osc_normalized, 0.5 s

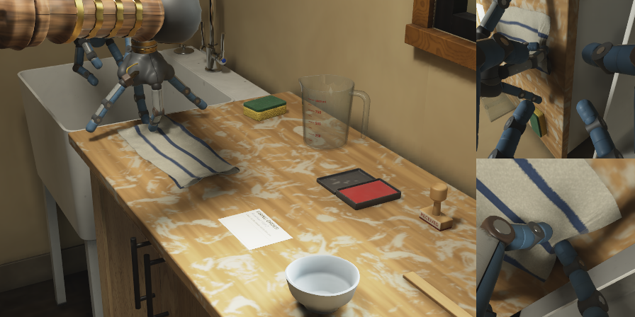R 596 303 919, 0 -1 -100, -4 100 -1, 11, tips 0 -19 178, 146 0 158, 0 12 179, -145 0 159. L 565 482 1007, 0 -79 -62, -71 44 -56, 85, tips 0 52 178, 52 0 179, 0 -52 179, -52 0 179. Camera -23 -1371 1635, 41 81 -42, 89 -46 -1

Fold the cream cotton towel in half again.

[0.000, 0.001, 0.001, 0.000, 0.000, 0.000, 1.00, 0.000, 0.018, -0.009, -0.007, 0.000, 0.007, 0.003, -0.062, -0.014, 0.008, 0.000, 0.003, -0.002, 0.003, -0.001, 0.000, 0.000, 0.000, 0.13, 0.000, 0.000, 0.000, 0.000, 0.000, 0.000, 0.000, 0.000, 0.000, 0.000, 0.000, 0.000]
